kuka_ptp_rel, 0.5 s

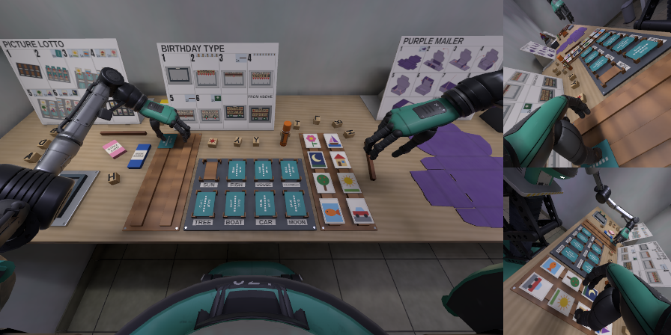R joints 21 58 5 105 100 -104 -65, 397 -333 169, 1 0 -100, 0 100 0, 44, tips 15 17 124, 24 76 125, 6 77 125, -10 40 67, -21 39 59. L joints 56 36 -31 59 84 -94 -83, 561 280 57, 0 -1 -100, -1 100 -1, 64, tips 15 -7 125, 24 -86 125, 7 -86 125, -10 -40 66, -22 -39 60. Torso joints 252. Base. Head 0 48. Camera 127 0 493, 57 0 -82, 0 -100 0

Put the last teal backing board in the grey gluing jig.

L: PTP_REL {A1 7.94, A2 -3.30, A3 -1.33, A4 -17.42, A5 -2.46, A6 -1.39, A7 -10.40}
L: GRIP(64.2)
